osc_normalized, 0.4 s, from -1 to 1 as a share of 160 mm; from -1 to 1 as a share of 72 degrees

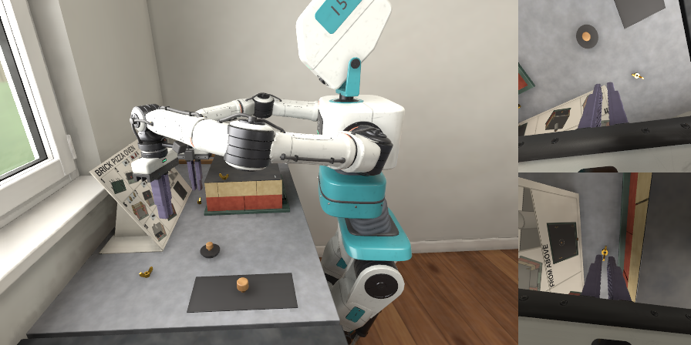R 597 -37 75, 0 0 -100, -100 -2 0, 11. L 569 274 143, 0 0 -100, 14 99 0, 11. Base. Camera 211 901 521, 14 -92 -37, -99 -14 -3

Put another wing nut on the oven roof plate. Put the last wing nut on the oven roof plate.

[0.000, 0.000, 0.000, 0.000, 0.000, 0.000, 0.82, 0.108, 0.298, -0.184, -0.003, 0.002, 0.448, 0.82, 0.000, 0.000, 0.000]
